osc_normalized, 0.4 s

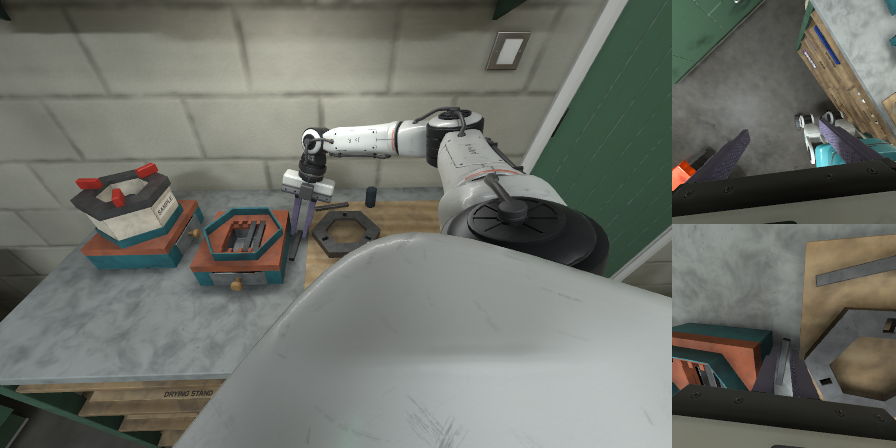R 453 -499 849, 13 27 -95, -91 -36 -22, 22. L 348 310 1255, 0 0 -100, 0 -100 0, 128. Base. Head -62 41. Camera 110 -74 1347, 35 -66 -66, -88 -47 0

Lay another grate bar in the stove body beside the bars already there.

[0.004, 0.012, -0.049, 0.000, 0.000, 0.000, 0.66, 0.000, 0.000, 0.000, 0.000, 0.000, 0.000, -1.00, 0.000, 0.000, 0.000, 0.000, 0.000]
